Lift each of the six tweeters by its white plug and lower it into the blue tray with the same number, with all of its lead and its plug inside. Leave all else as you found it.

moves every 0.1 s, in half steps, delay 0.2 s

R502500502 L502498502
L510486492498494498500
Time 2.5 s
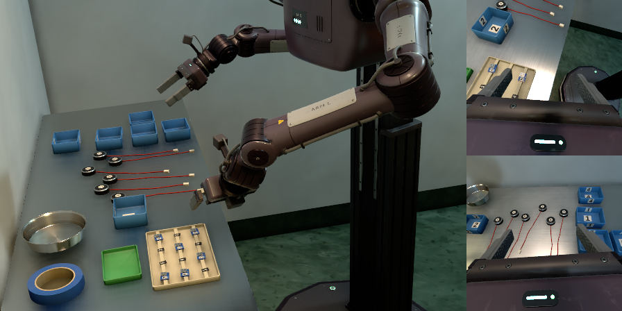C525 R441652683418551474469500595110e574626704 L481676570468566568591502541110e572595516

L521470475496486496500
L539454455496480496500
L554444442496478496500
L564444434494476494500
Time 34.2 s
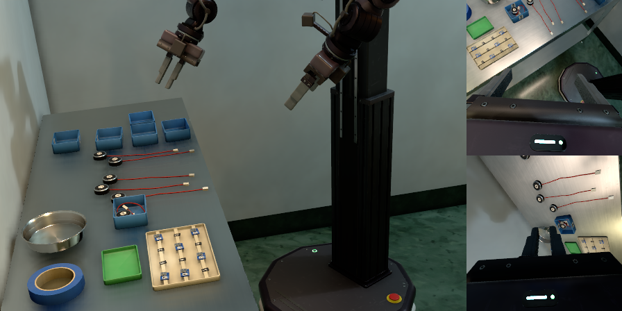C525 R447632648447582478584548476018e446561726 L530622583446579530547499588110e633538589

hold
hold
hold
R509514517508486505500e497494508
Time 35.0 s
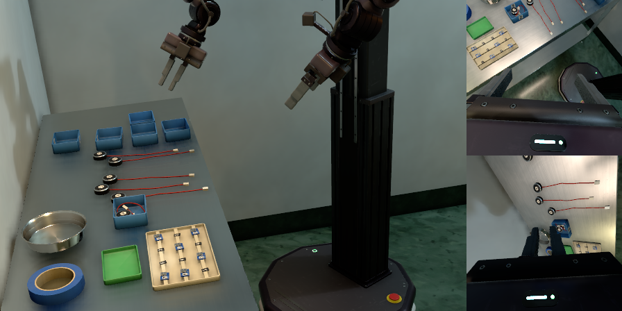C525 R449635652447581477584552488018e446560728 L530622583446579530547499588110e634537589

R523544538526430528500e489444519
R523542538526434526500e490440499
R522538536524444524500e495456486
R518530531519458519500e499476484
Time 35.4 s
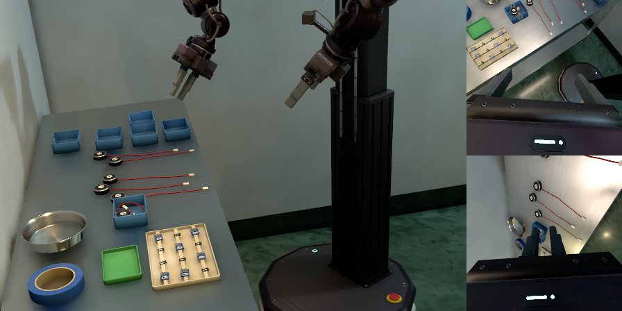C525 R454646661446577465564564542018e444553737 L530622584446579529547500588110e634537589

R514526529517468517500e497488480
R514526529517470515500e503500480
R514528527517470515500e501520510
R517540537527468518500e504544526
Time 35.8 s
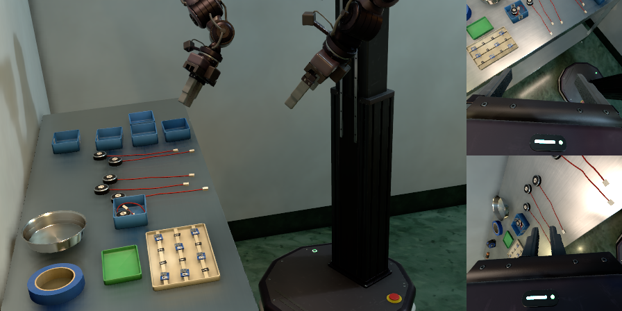C525 R458653667447575460535562570018e443547733 L530622584446579530547499588110e634538589

R526558560542466523500e508552503
R527572566551470520500e514566503
R522580562553476514500e522586530
R506582555550480508500e529586538
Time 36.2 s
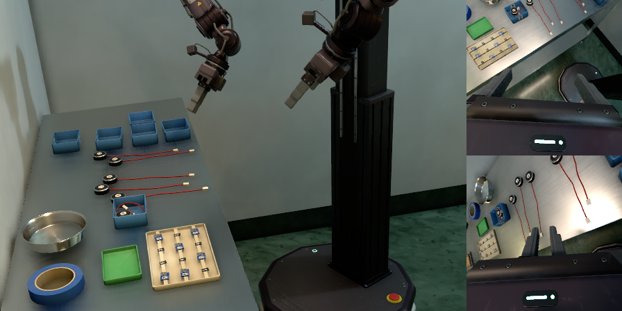C525 R462663676446576464507546588018e444554734 L530622584446579529547500588110e634538589

R491578541544482501500e527568520
R484566525532484498500e520544495
R483550509522486500500
R488528501512490501500
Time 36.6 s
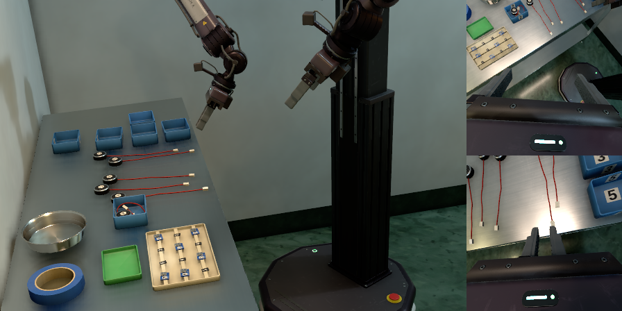C525 R464681687446583485489510599018e450571739 L530622584446579529547500588110e634538589

R494510502
hold
hold
hold
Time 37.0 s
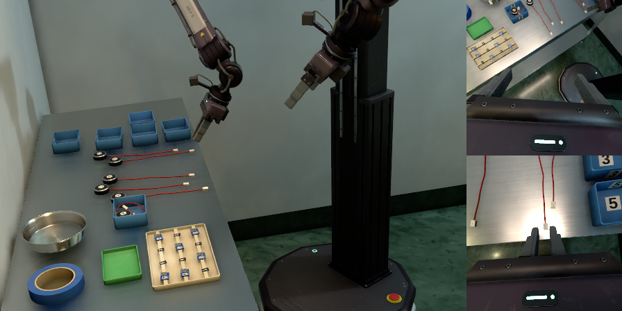C525 R461688688447584491482500598018e451575736 L530622584446579530547499588110e633538589

hold
R492512501
R482526499
R480530499500498498500
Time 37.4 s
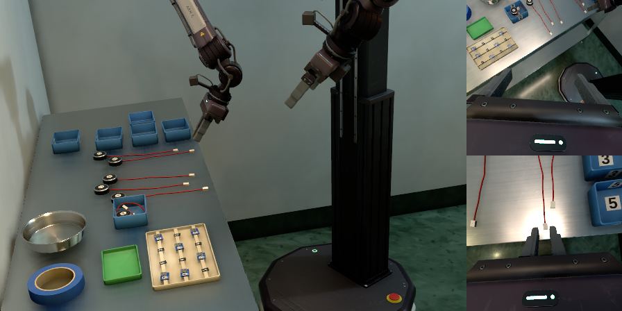C525 R461688688447584490482500598018e451575736 L530622584446579530547500588110e634538589

R482530499
R486524499498500500500
R494516502e506510498
R498508504
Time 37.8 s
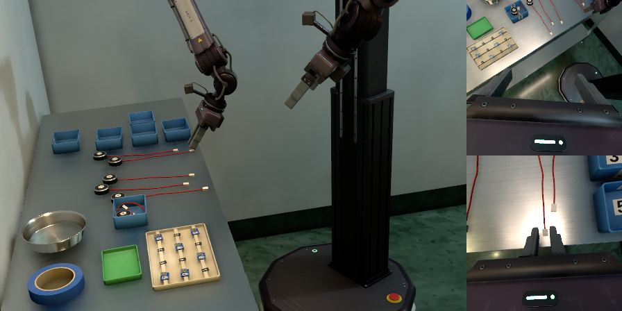C525 R457694688447584490481500598018e452576733 L530622584446579530547499588110e634538589

hold
hold
hold
R500500502500500500482
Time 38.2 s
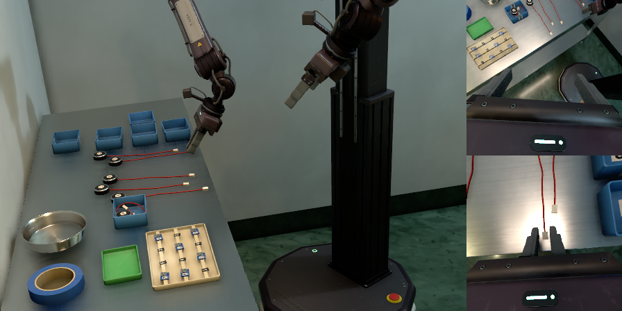C525 R456697687447584490482500598018e453577733 L530622584446579530547499588110e634538589

hold
hold
R502498502
hold
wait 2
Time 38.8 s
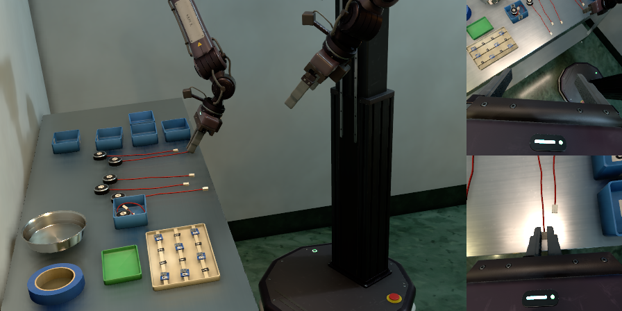C525 R456697687447584490482500598009e453577732 L530622584446579530547499588110e634538589

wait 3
R500500504
hold
R500500504
hold
hold
R496472500
R488442499
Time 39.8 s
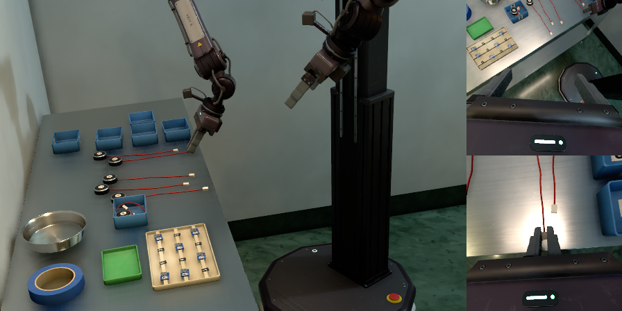C525 R456697688447584490482500598009e453577733 L530622584446579530547499588110e634538589

R470416494500498500500
R453398491
R435394487
R421398484
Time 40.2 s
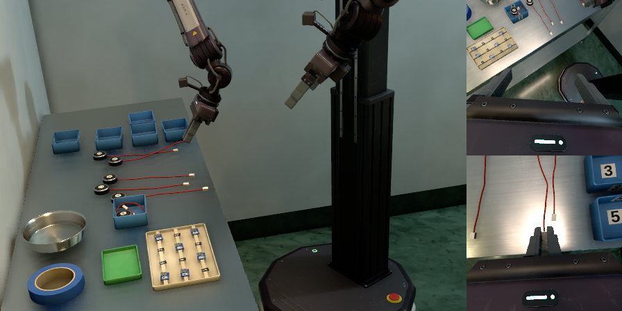C525 R452686687447584489481500598009e449570738 L530622584446579530547499588110e634538589

R407408481500498500500e490444533
R399418479e491446519
R395430476
R393438476
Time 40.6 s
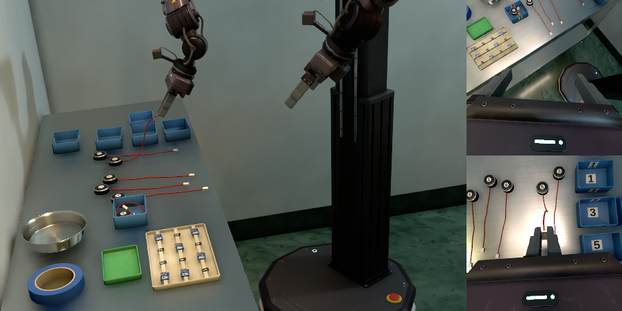C525 R435663683448584489480500598009e446557749 L530622584446579530547499588110e634538589

R403446481500498502500
R415448484
R433450487
R451450490
